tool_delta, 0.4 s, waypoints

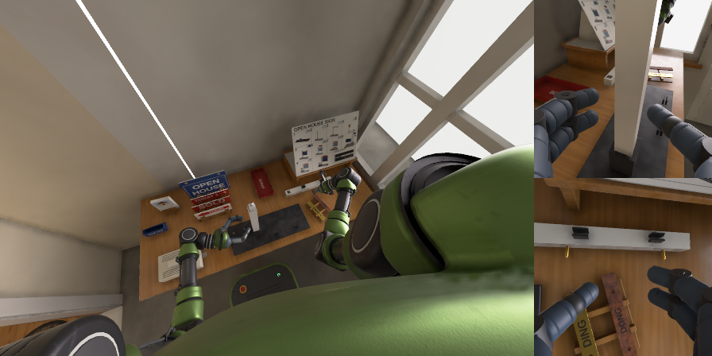R 305 883 489, 2 89 45, 89 -23 41, 46, tips 0 -32 146, 12 31 147, -12 31 147. L -108 813 252, 74 27 61, 62 5 -78, 45, tips 0 32 145, 12 -31 147, -12 -31 147. Base. Camera 1723, 0 85 53, 100 0 0

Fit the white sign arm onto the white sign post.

R523458521492480559501t500500500i500500500m500500500 L487474463514489486505t500502500i500497500m500497500 B499500500
